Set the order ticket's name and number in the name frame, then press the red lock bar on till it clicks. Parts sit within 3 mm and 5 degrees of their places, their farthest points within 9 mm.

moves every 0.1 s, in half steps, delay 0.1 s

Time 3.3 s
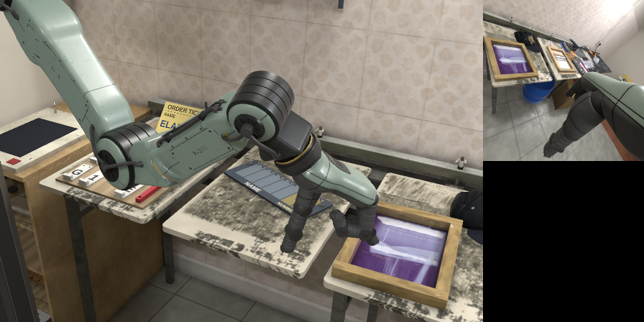C527 R536619415500600499599500517081t520487647i520621650m508553590r487548580e459608457

hold
R505504497
hold
hold
R503504505i500501500
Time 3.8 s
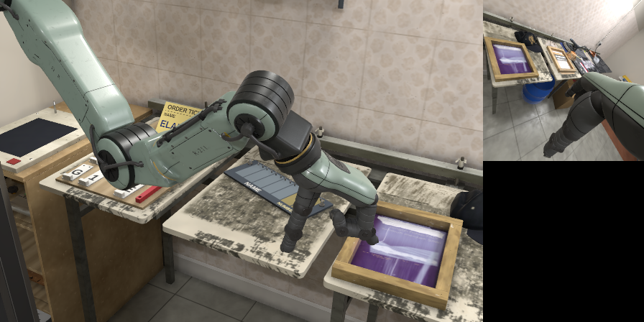C527 R536619415500600499599500517081t520487647i520621650m508553590r487548580e459608457

R501502523t500503501i500497500
R499500546498500499500t500507501i500493500
R495506570t500510501i500491500
R493516590498498499500t500511500i500491500
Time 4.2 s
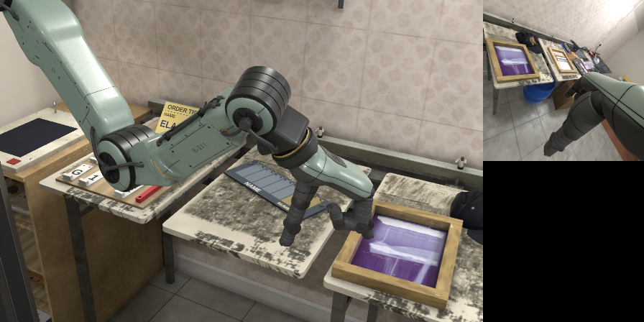C527 R535619420500600498599500517076t520490648i520617650m508553590r487548580e458611460

R489520599t500510500i500490500
R485520604500500500500t500510500i500489500
R483520604500502500500t500511500i500489500
R481522603t500511500i500490500
